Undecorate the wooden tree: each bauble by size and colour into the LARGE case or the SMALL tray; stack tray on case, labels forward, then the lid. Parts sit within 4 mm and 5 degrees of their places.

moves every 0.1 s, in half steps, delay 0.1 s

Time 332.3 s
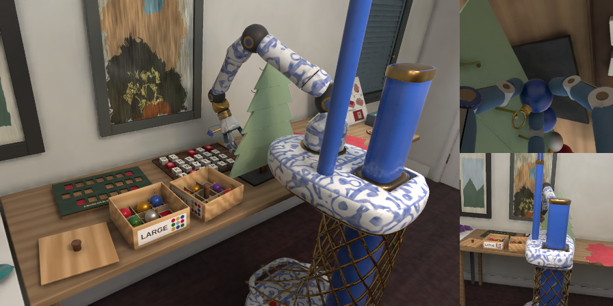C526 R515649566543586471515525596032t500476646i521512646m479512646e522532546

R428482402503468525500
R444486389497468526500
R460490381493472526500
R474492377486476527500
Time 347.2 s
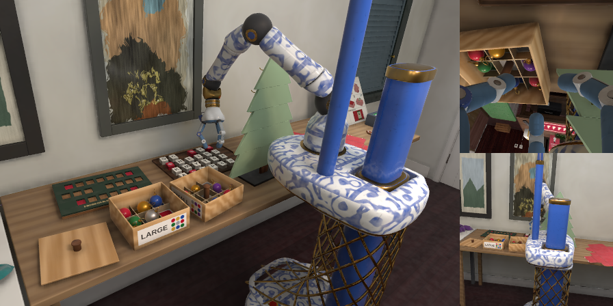C526 R493636549512590458599491510052t500466647i529517647m471517646e522523528

R568496589517530461500
R570500586517528461500
R576504583517528463500
R583510580520528464500
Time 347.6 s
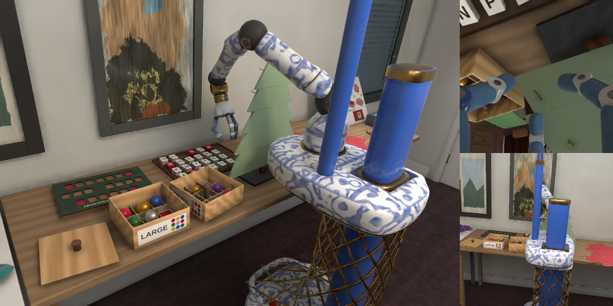C526 R508635568528589463593465486052t500466647i529517647m471517646e520529533

R587514574521528465500e480542519
R593520568522528467500
R595526563522528472500
R598532550520526477500
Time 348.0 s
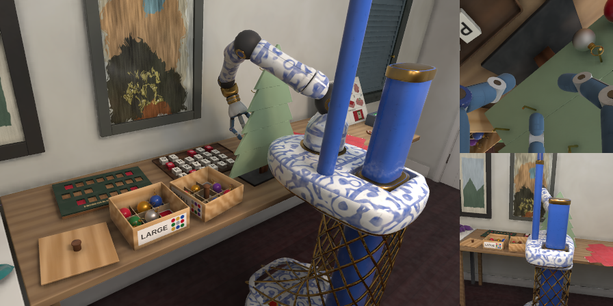C526 R527638584542585468576448461052t500466647i529517647m471517646e516537538

R596534538517522481500
R578532520513516485500
R555526502509510491500
R530516497
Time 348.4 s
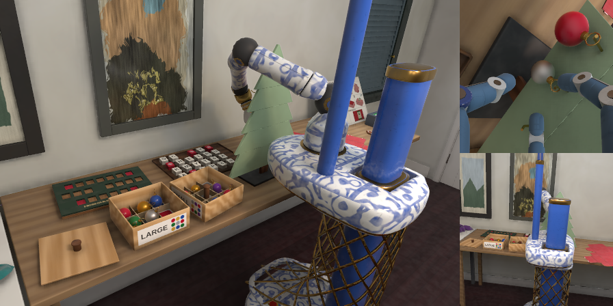C526 R547646590548583470561445444052t500466647i529517647m471517646e515544544

hold
R502500499500500500500
hold
R502502499t500502500i498498500m502499500
R508516494t500504499i496497499m504498499
